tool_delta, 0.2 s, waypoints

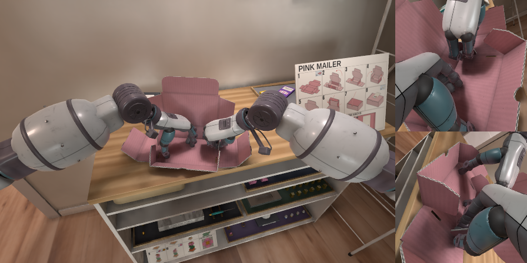R 73 488 501, 4 90 44, -99 0 11, 0, tips 21 46 153, 30 63 154, 6 66 153. L -66 492 481, 0 100 1, -80 0 -60, 80, tips 21 -9 153, 29 -110 155, 5 -108 154. Base. Head 0 41. Camera 514, 0 65 76, 100 0 0

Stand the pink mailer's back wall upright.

R509501523501509500501t502513496i500492497m499499499 L499502518495500500502t500501500i500501500m500501501 B500500501 E503499
